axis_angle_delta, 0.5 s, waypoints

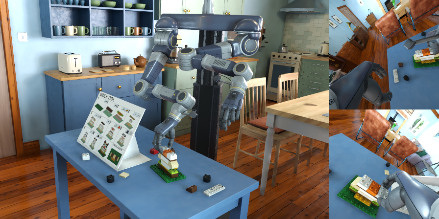R 483 -55 103, 2 2 -100, 77 -64 0, 25, tips 15 27 124, 23 67 126, 6 67 125, -10 43 56, -22 41 51. L 452 199 242, 0 0 -100, -98 17 0, 46, tips 15 -16 124, 24 -77 125, 7 -78 125, -10 -40 66, -22 -39 60. Base. Camera 1640 351 641, -90 -32 -28, -34 94 3

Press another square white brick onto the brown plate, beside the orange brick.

right position: 0.0 0.0 -1.1; rotation: 0.06 0.85 -0.52 0.1; gripper: 1.0; thumb: 0.5 3.6 -1.6; index: -0.3 -2.2 -0.7; middle: -0.1 -1.9 -0.8; ring: 0.0 0.0 0.0; little: 0.1 -0.1 0.1
left position: 0.0 0.0 0.0; gripper: 4.6; thumb: 0.0 0.0 0.0; index: 0.0 0.0 0.0; middle: 0.0 -0.1 0.0; ring: 0.0 0.0 0.0; little: 0.0 0.0 0.0
